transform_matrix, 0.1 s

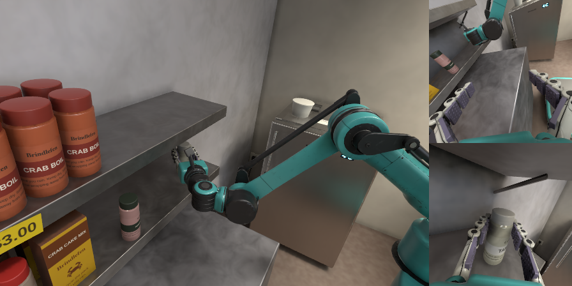R 803 -123 97, 76 -65 0, -65 -76 1, 44. L 399 272 60, 45 -81 -38, -89 -41 -17, 116. Camera 352 526 549, 40 -79 -46, -87 -49 9
right matrix: 0.006 -0.654 0.756 0.803 0.002 -0.756 -0.655 -0.123 1.000 0.005 -0.003 0.097; gripper: 0.044
left matrix: 0.017 -0.895 0.447 0.399 -0.414 -0.413 -0.811 0.272 0.910 -0.172 -0.377 0.060; gripper: 0.116

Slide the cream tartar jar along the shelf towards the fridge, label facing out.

right matrix: -0.001 -0.808 0.589 0.793 0.006 -0.589 -0.808 -0.160 1.000 0.003 0.005 0.097; gripper: 0.034
left matrix: 0.016 -0.894 0.447 0.399 -0.415 -0.412 -0.811 0.272 0.910 -0.173 -0.378 0.060
